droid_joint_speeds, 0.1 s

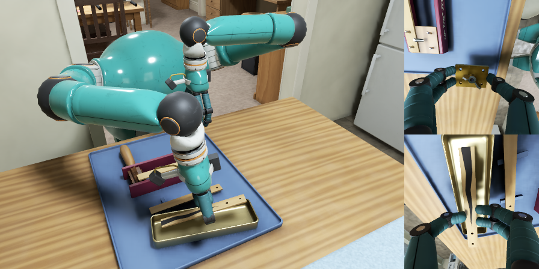R joints 140 50 -88 57 -67 89 54, 677 -117 57, 5 17 -98, -96 29 0, 14, tips 0 -17 130, 12 14 130, -12 14 130. L joints 148 51 -73 113 -62 94 -87, 388 11 90, 1 -1 -100, -100 5 -1, 53, tips 0 35 145, 12 -35 147, -12 -35 146. Torso joints 237. Base. Camera 1054 -324 531, -73 39 -56, 48 88 -1

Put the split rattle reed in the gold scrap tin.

[-0.05, -0.02, 0.02, -0.01, 0.02, -0.02, -0.04, 1.00, 0.000, 0.000, 0.000, 0.000, 0.000, 0.000, 0.000, 0.000, 0.000, 0.00, 0.00, 0.00, 0.00, 0.00, 0.00, 0.00, 0.69, 0.000, 0.000, 0.000, 0.000, 0.000, 0.000, 0.000, 0.000, 0.000, 0.000, 0.000, 0.000, 0.00]
